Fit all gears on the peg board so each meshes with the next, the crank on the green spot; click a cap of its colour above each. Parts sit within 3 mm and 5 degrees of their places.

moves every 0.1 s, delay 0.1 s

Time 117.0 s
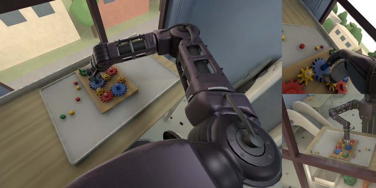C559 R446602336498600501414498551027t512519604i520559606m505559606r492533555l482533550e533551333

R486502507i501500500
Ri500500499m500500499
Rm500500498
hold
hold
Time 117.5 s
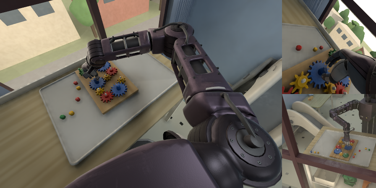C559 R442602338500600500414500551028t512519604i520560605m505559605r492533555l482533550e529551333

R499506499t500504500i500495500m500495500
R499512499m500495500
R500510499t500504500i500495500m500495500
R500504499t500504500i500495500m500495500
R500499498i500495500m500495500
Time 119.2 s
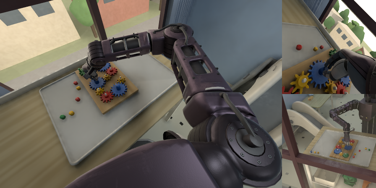C559 R442603338500600500414500551010t513527604i520549605m505550605r492534551l482534547e529552333

R483491483500496500500t500496500i500505500m500505500
R473495473500493500500t500485500i500516500m500516500r500500502l500500501e475494497
R466499466500490500500i500516500l500500501
R464502464500490500500l500500501
R465509465500490500500t500495500i500505500r500500502l500500501
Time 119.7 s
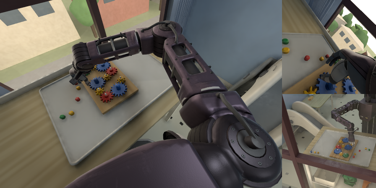C559 R429601325500600500408500540038t513514604i520565605m505565605r492534554l482533548e517550331

R467516468500490500500l500500502
R477523477500492500500
R488525487501494500500
R496518495
R499509498500498501500
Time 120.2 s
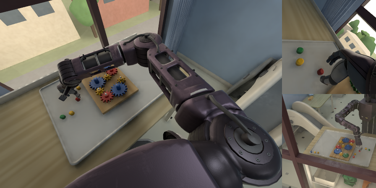C559 R419611316501600500404500529042t513512604i520566605m505566605r492534555l482533550e506557327

hold
R500500499500500500500
hold
hold
R500505499t500506500i500495500m500496500
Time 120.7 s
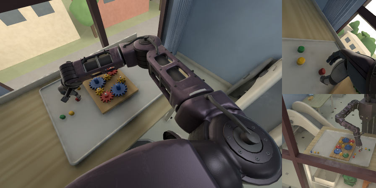C559 R419611316500600500404500528042t513512604i520566605m505566605r492534555l482533550e506558327

R500509499
R500513499i500495500m500496500e499504499
R500512500t500504500i500496500m500496500
R500509500t500504500i500496500m500496500
R500507499i500496500m500496500
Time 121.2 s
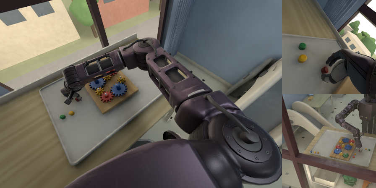C559 R419616316500600500404500528030t513518604i520560605m505561605r492534555l482533550e506559327

Rt500504500i500496500m500496500
R500501499t500504500i500496500m500496500
Rt500504500i500496500m500496500
Rt500504500i500496500m500496500
Rt500504500i500496500m500496500
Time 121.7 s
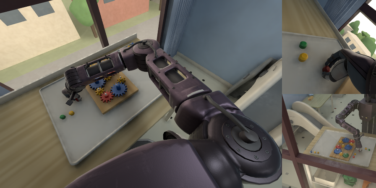C559 R419618316500600500404500528017t513524605i520553605m505554605r492534555l482533550e506561327

Rt500504500i500495500m500496500
Rt500501500i500499500m500499500
R501493499t500506498i500498499m500498499r499500499l500500499
R503481499t500509497r499500497l501500498
R512469499t500510498i499496499m500496499
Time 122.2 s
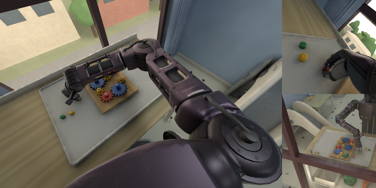C559 R420616316500600500404500528015t513525605i520552605m505553605r492534555l482533550e506560327

R525462499t501508498l501500498
R539466500i499495499m500495498r500500498l500500498
R549475501r500500498e545481512
R555484500e552486510
R558492500r500500498l501501498e556493507
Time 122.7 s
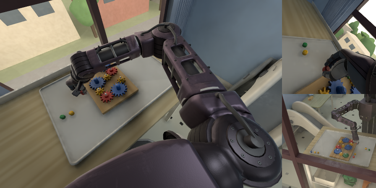C559 R439600316500600500404499529014t513525605i520551606m506552605r491534551l482533547e525550332

R554497500e554498503
R546500500e547498499
R531501499r500501498l500501499
R515502499
R504503499
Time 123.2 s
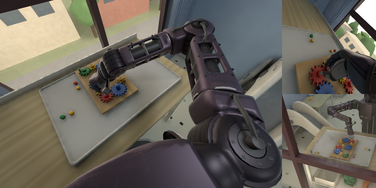C559 R458600317500600500404500529014t513525605i520551605m506552605r492535549l482535545e544549333

R499503499
R499502499
hold
hold
hold
R499502499
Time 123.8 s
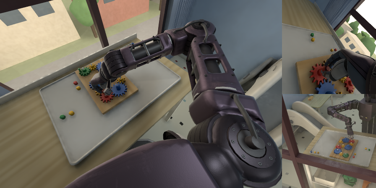C559 R458601317500600500404500528014t513525605i520551605m506552605r492535548l482535544e544550333

R499505499
R499508499
R500510499
R500509499
R500506500
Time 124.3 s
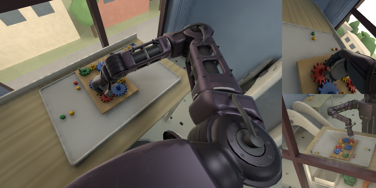C559 R458605317500600500404500528014t513525605i520551605m506552605r492535548l482535544e544552333

R499503499
hold
R499501499
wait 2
Rt500504499i500498499m500498499
R500500499t500499500i500499500m500499500
Rt500498500i500502500m500502500
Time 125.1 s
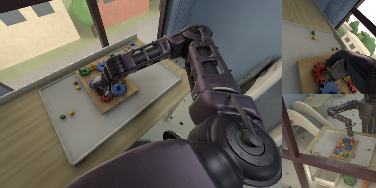C559 R458605317500600500404500528014t513525605i520551605m506552605r492535548l482535544e544553333

R500498499t500496500i500505500m500505500
R501490499t500494500i500509500m500508500r500500502l500500501
R504482498t500496500m500506500r500498503l500500502
R510485496i500504500r500499505l500499504
R514494494
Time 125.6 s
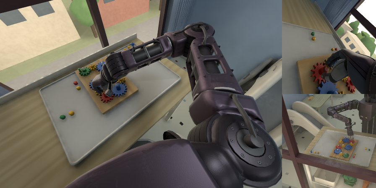C559 R459601316500600500404500528028t513519605i520560605m506560605r492534551l482535546e546550332

R511504496r500501503
R505510498r500500502l500500501
R502516498l500500501
R502520498r500500501
R503521498m500500501
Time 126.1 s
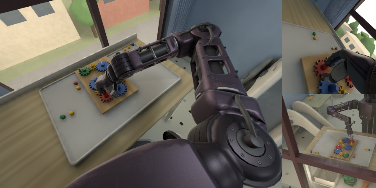C559 R463602316499600501404499528028t513519605i520559605m506559604r492534555l482534549e549552332

hold
hold
R500506500i500501502m500500503e494494501
R496496501e490487502
R488497503m500500503e486491503
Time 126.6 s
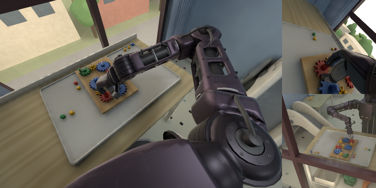C559 R462602316498600501404497528028t513519605i520559605m505559605r492534555l482534549e548551332

R483501504
R487503503m500501500
Rm500500499
Ri500499499m500500498
Rm500500499
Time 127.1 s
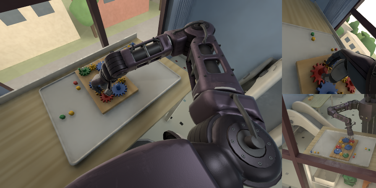C559 R458602317500600500404500528029t513519605i520560606m505560606r492534555l482534549e544550333

hold
R499503499t500506500i500495500m500495500l501499501
R500509499i500496500
R500511499i500496500m500495500
Rt500505500i500495500m500495500
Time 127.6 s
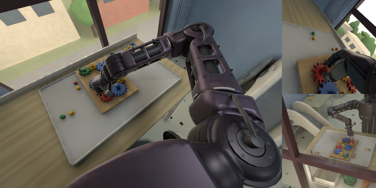C559 R458605317500600500404500528019t513524605i520555605m505555605r492534555l482533550e544552333

Rt500505500m500495500
R499498499t499500500i500495500m500495500
R499496499t500503499i500499500m500498499
R499494499t500506498i500499499m500498498r500500498l500500498
R500494499
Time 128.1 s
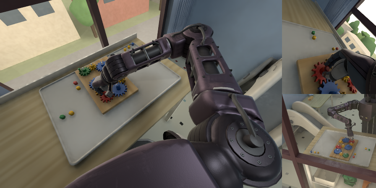C559 R458605317500600500404500528015t513524605i520552606m505552606r492534555l482533550e544552332

R500495499t500508498i500497499m500496499r500500497l500500498
Rl500500498
Rt501505499
Rm500497499r500501498l500501499
R499499498t500502500m500498499r500501499
R496495497t500501500m500499500r500500501l500500501
